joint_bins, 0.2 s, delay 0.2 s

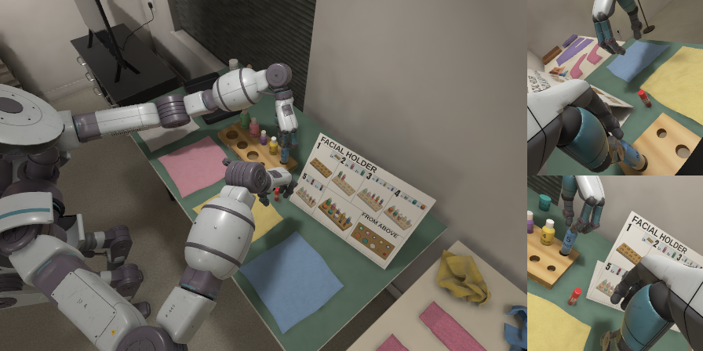R joints 135 65 -86 109 -103 69 -144, 773 -298 185, 0 0 -100, 98 20 0, 48, tips 21 24 153, 30 92 154, 6 92 155. L joints 115 2 -38 46 76 -96 -57, 924 -73 159, 0 -2 -100, 7 100 -2, 9, tips 22 -42 153, 29 -69 154, 5 -74 155. Torso joints 279. Base. Camera 506 -806 1054, 25 55 -80, 91 -42 -1

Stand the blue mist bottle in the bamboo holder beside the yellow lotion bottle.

128 128 128 128 128 128 128 103 128 128 128 128 128 128 128 128 128 131 125 128 119 131 123 115 0 128 128 128 128 128 128 128 128 128 128 128 128 128
